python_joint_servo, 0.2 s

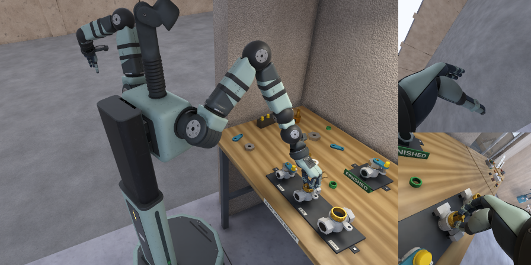R joints 141 6 -35 129 17 1 63, 316 -497 90, 0 0 -100, -7 -100 0, 14, tips 13 25 104, 20 52 105, 5 52 105, -8 34 56. L joints 167 10 -115 111 -43 -23 -7, 74 630 319, 0 3 -100, -31 -95 -2, 81, tips 13 10 103, 18 -89 104, 3 -89 105, -11 -90 102. Torso joints 718. Base. Camera -384 -748 810, 52 63 -58, 74 -67 -7
right.servo_j([2.459, 0.109, -0.605, 2.244, 0.288, 0.024, 1.107])
right.gripper.move(0.014)
right.move_thumb(0.013, 0.025, 0.104)
right.move_index(0.020, 0.052, 0.105)
right.move_middle(0.005, 0.052, 0.105)
right.move_ring(-0.008, 0.034, 0.056)
left.servo_j([2.916, 0.177, -2.004, 1.939, -0.744, -0.398, -0.123])
left.gripper.move(0.081)
left.move_thumb(0.013, 0.010, 0.103)
left.move_index(0.018, -0.089, 0.104)
left.move_middle(0.003, -0.089, 0.105)
left.move_ring(-0.011, -0.090, 0.102)
torso.move(0.718)
base.move(0.000, 0.000, 0.000)

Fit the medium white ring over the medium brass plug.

right.servo_j([2.458, 0.108, -0.603, 2.239, 0.289, 0.020, 1.108])
right.move_thumb(0.013, 0.027, 0.104)
right.move_index(0.020, 0.053, 0.105)
right.move_middle(0.005, 0.053, 0.105)
